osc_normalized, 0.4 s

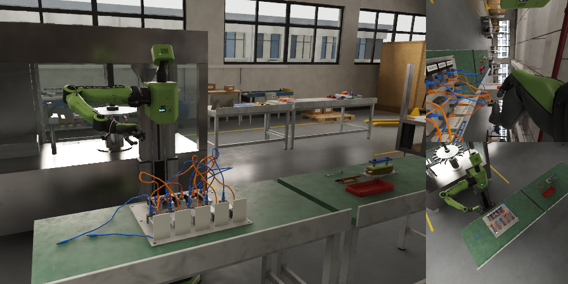R 448 -222 1218, 73 41 -55, -32 91 26, 9, tips 18 30 107, 18 64 108, 6 43 74, -10 40 66. Base. Camera 2081 -550 1629, -89 39 -24, 40 92 1

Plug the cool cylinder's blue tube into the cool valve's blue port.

[0.009, 0.003, -0.003, 0.002, 0.004, 0.003, 0.81, 0.000, 0.000, 0.000, 0.000, 0.000, 0.000, 0.000, 0.000, 0.000, 0.000, 0.000, 0.000, 0.714, 0.003, 0.017]
